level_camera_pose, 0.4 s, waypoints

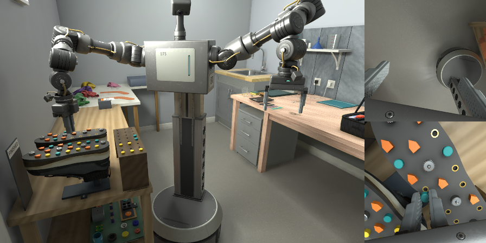R -476 346 862, 1 100 0, 8 0 100, 13. L 373 241 792, 0 100 0, -95 0 33, 110. Base. Camera 569, 0 34 94, 100 1 0
R381586465501600500508500600013 L593560448500600500405500533110 B500500500

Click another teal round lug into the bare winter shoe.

R381591465501600500508500600000
